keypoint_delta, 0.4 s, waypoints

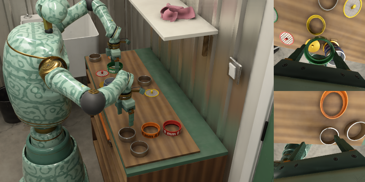R -58 979 1272, 0 100 0, 53 0 -85, 97. L -126 920 1664, 0 100 0, 29 0 -96, 88. Base. Camera 1076, 0 55 84, 100 0 0

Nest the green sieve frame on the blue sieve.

R511517459500502499500500499 L488490423497500509503501490 B500500500
